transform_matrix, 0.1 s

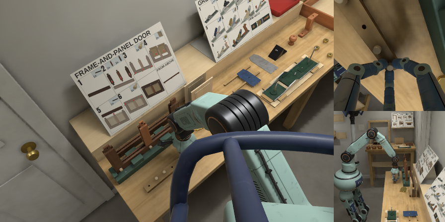R 475 128 887, -5 -2 -100, 76 -65 -2, 11, tips 0 -13 146, 12 7 146, -12 7 146. Base. Camera 26 263 1890, 56 -11 -82, -32 -94 -10
matrix: 0.645 0.763 -0.045 0.475 0.763 -0.646 -0.018 0.128 -0.043 -0.023 -0.999 0.887; gripper: 0.011; thumb: 0.000 -0.013 0.146; index: 0.012 0.007 0.146; middle: -0.012 0.007 0.146
base: 0.000 0.000 0.000

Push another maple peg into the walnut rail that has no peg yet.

matrix: 0.645 0.763 -0.045 0.475 0.763 -0.646 -0.018 0.128 -0.043 -0.023 -0.999 0.888; gripper: 0.000; thumb: 0.000 -0.003 0.142; index: 0.001 0.000 0.140; middle: -0.001 0.000 0.140
